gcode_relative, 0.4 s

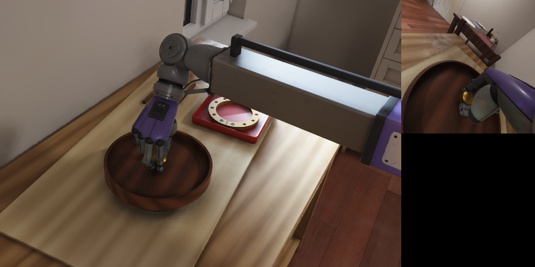R 756 -184 851, 0 0 -100, 13 99 1, 21, tips 15 29 122, 24 65 123, 6 65 123, -8 29 70, -16 30 60. Base. Camera 572 487 1484, 12 -77 -62, -97 -23 10

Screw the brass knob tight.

G91 G1 X0.0 Y0.0 Z0.0 A-0.4 B0.4 C-35.0 S6.4
M100 (thumb) -0.2 4.9 -1.8
M100 (index) -0.4 -1.6 -0.9
M100 (middle) 0.1 -2.4 -1.6
M100 (ring) 0.1 -1.0 -3.2
M100 (little) -0.2 1.0 -0.6
